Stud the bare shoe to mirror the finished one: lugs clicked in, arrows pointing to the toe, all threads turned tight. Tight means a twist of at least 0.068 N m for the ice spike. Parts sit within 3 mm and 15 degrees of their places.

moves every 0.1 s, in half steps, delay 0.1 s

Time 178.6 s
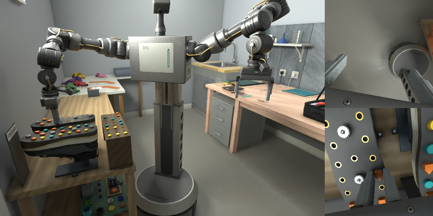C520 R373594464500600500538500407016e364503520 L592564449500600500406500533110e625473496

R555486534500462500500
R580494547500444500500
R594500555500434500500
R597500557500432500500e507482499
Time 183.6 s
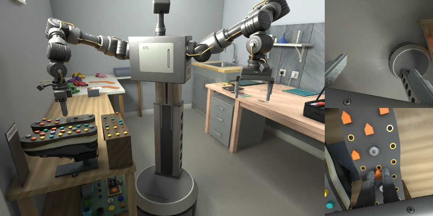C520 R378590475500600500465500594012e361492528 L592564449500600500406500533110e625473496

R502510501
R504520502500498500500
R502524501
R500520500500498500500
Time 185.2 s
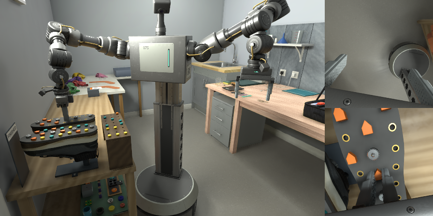C520 R379597476499600500464500593012e361497526 L592564449500600500406500533110e625473496

hold
hold
R496506494498500499510
R496506494498500499504
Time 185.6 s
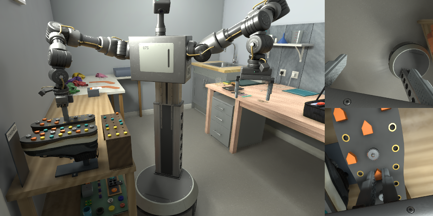C520 R379597476500600500464500593012e361497526 L592564449500600500406500533110e625473496

hold
R496504494
R496494494
R498482495
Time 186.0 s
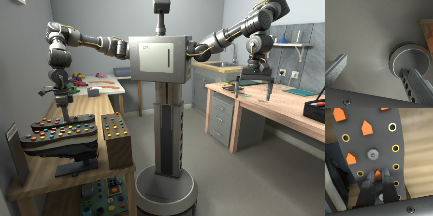C520 R379597475500600500464500593015e361497526 L592564449500600500406500533110e625473496

R506474502500506500500
R521472511500516500504
R549480528500538500500
R574492545500560500500
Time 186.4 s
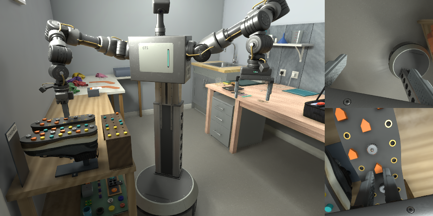C520 R381592476500600500471500596016e361494527 L592564449500600500406500533110e625473496

R595500558500578500500
R601502563498586499500e509500489
R607504565498590499500e519498476
R609508566501590498500e529500462
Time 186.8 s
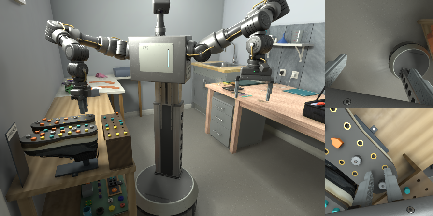C520 R400592488499600499525502597021e361494527 L592564449500600500406500533110e625473496

R611516567501590498500e542506448
R609522566501590498500e555512437
R602526561501584498500e564514432
R588526555501576498500e570516434
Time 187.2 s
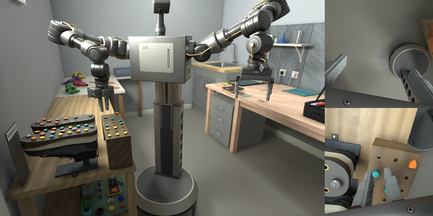C520 R422595501499600499577501564021e370495517 L592564449500600500406500533110e625473496

R561520539501554498500
R534510521501530498500
R512504507501514498500
R501502503
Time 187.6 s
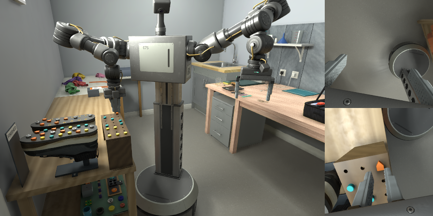C520 R433598508500600499593500536021e381498507 L592564449500600500406500533110e625473496

R497502501500500500500
hold
hold
R503498503
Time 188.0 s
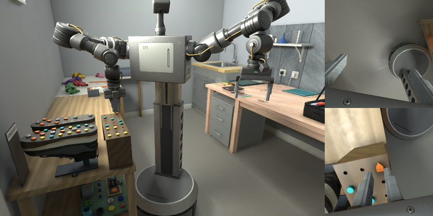C520 R433599508500600499594500535021e381498506 L592564449500600500406500533110e625473496

R503498508500498500500
R502506505
R499516502
R500522500
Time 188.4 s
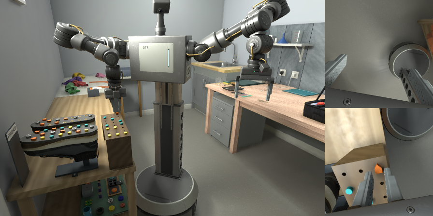C520 R434599509500600499593500536021e382498506 L592564449500600500406500533110e625473496

R500520500
R500514500
R500510500500500500479
hold
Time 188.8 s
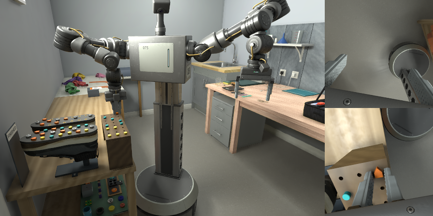C520 R434603509500600499593500536021e382502505 L592564449500600500406500533110e625473496

hold
hold
R500498500
R500488500500498500500
R494472498500494500500
